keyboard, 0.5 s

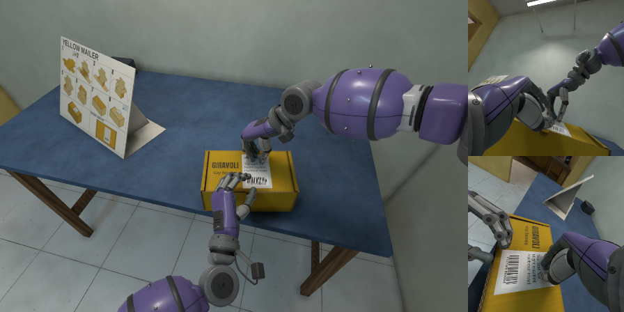R 65 474 420, 11 99 -7, -86 13 50, 10, tips 15 34 125, 21 59 125, 4 60 125, -12 60 122. L 36 457 319, 55 26 79, 49 67 -56, 20, tips 15 -29 124, 21 -65 125, 4 -64 125, -12 -65 121. Base. Head 0 48. Camera 590, 0 74 67, 100 0 0

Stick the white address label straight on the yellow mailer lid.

R> d8 r9 w1 index 1 1 1 L> a7 f1 s26
